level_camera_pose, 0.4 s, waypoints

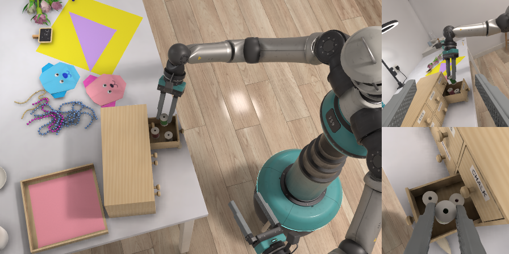R -30 1435 713, -19 82 -54, -94 -1 33, 27. L 198 1246 371, -44 7 89, 84 39 38, 80. Camera 1544, 4 90 43, 100 -4 0
R493859428481582446406499533027 L549811343456507589584539538080

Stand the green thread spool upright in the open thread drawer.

R493862428481582446406499533000 L550811343
